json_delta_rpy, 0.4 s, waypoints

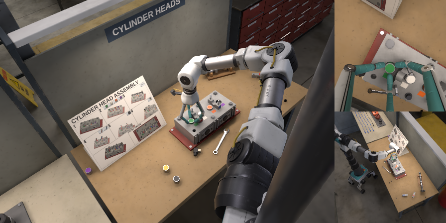R 336 -597 942, 0 0 -100, -48 -87 0, 30, tips 0 -22 199, 18 10 199, -19 10 199. Base. Camera 40 179 1952, 32 -58 -75, -92 -37 -10

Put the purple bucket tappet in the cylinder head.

{"arm": {"position": {"x": 28.8, "y": 28.2, "z": 30.8}, "rotation": {"roll": 0.0, "pitch": 0.0, "yaw": 0.7}, "grip": 0.19, "thumb": {"thumb_x": 0.0, "thumb_y": -0.3, "thumb_z": 0.0}, "index": {"index_x": 2.1, "index_y": 1.0, "index_z": 0.0}, "middle": {"middle_x": -0.6, "middle_y": 0.6, "middle_z": 0.0}}, "base": {"forward": -0.1, "left": 0.0, "turn_left": 0.0}}
